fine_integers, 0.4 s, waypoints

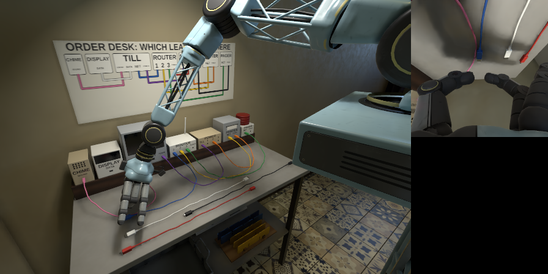R 669 385 878, 8 49 -87, -96 27 6, 20, tips 0 -22 158, 30 124 158, 0 20 161, -30 125 157. Base. Camera 67 530 1366, 68 -62 -40, -68 -73 -2
66917,38524,87784,-16303,21782,5017,1953,0,-2247,15764,3034,12376,15790,0,2036,16065,-3034,12497,15678,0,0,0

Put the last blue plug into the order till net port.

66609,38396,80725,-16452,21735,4871,1990,0,-2239,15769,3034,12535,15721,0,2043,16058,-3034,12580,15596,1,0,3
